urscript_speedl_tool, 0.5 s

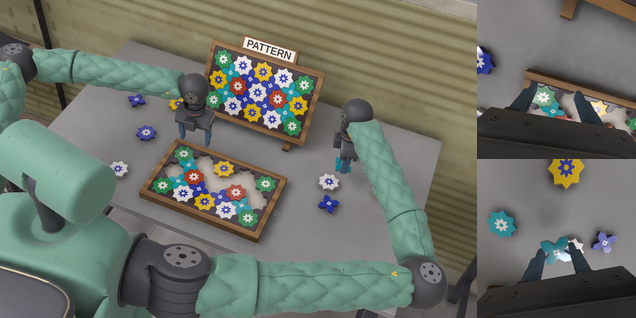R 376 1312 1114, 1 100 0, -12 0 -99, 45. L -76 1319 1202, 0 100 0, 94 0 -33, 71. Base. Camera 1384, 3 76 65, 100 -4 0

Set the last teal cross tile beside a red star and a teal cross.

speedl(in_tool([-0.233, 0.085, 0.006, 0.00, 0.00, -0.42]), a=5) # right
rq_move(171) # right
speedl(in_tool([0.125, -0.143, 0.003, 0.01, 0.00, -0.13]), a=5) # left
rq_move(90) # left
set_base([0.000, 0.000, 0.000])
